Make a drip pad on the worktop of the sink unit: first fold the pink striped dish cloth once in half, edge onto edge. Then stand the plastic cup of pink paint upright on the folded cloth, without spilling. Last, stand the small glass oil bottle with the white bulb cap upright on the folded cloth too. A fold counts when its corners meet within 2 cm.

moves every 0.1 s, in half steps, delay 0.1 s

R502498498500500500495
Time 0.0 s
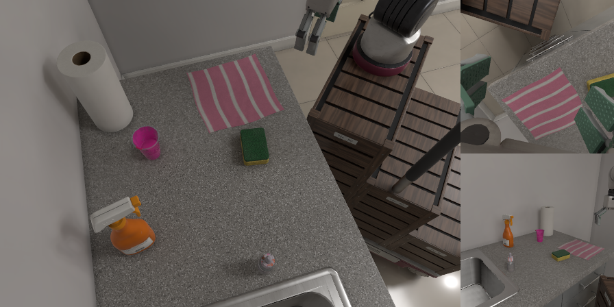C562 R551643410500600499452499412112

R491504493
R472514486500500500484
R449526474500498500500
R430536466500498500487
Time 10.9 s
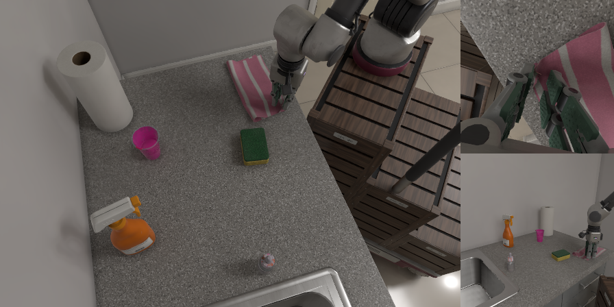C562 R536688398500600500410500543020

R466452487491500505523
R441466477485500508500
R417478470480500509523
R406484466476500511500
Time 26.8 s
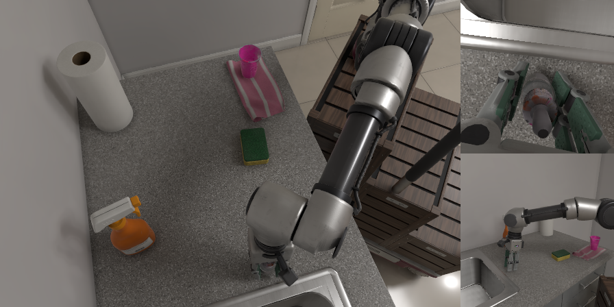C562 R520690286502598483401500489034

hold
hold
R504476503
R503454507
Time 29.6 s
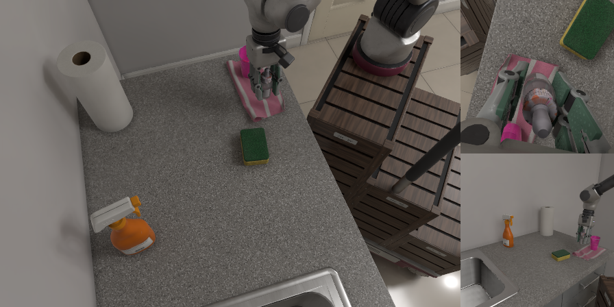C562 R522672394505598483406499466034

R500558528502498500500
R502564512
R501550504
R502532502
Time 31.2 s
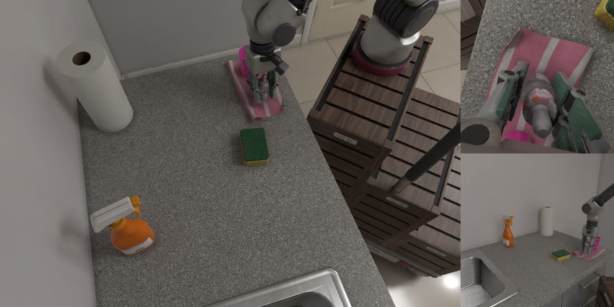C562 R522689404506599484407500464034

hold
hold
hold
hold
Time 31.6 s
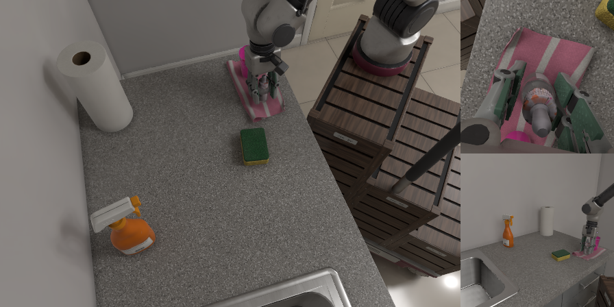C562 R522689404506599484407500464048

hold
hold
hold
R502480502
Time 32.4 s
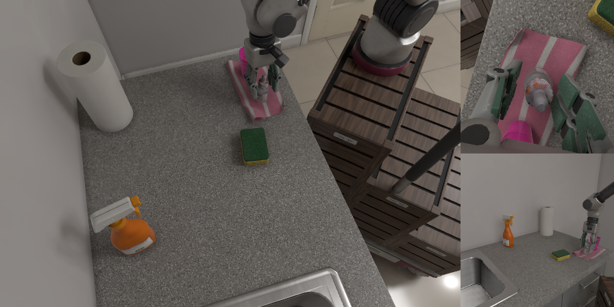C562 R522682405506599484407500464050

R500412516500500500511
R512418516
R524428518
R526446514
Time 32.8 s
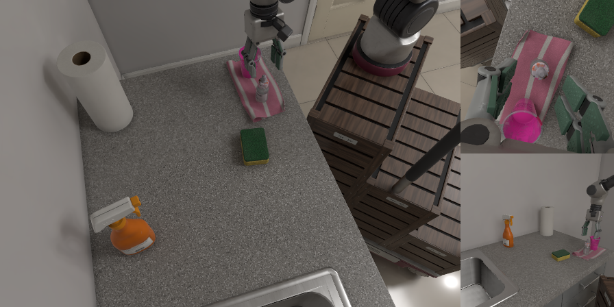C562 R522664408506599484407499464062

R523466509
R514484504
R506494501
R502498500
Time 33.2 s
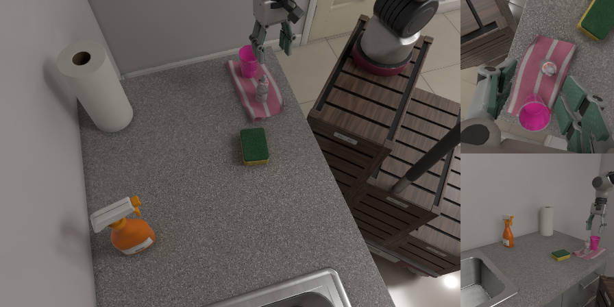C562 R526656411506599484407499464062

hold
hold
hold
hold
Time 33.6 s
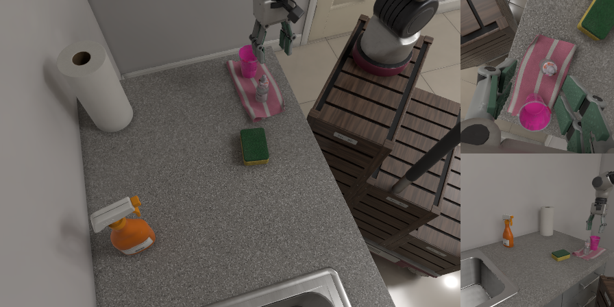C562 R526656411506599484407500464062

hold
hold
hold
hold
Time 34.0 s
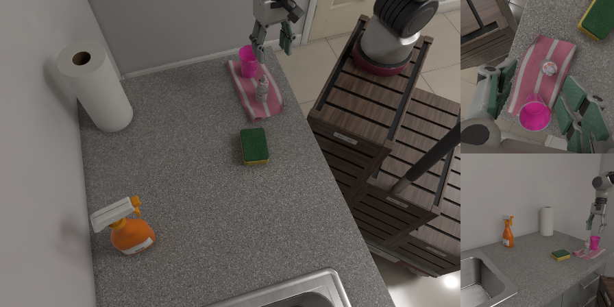C562 R526656411506599484407500464062

done
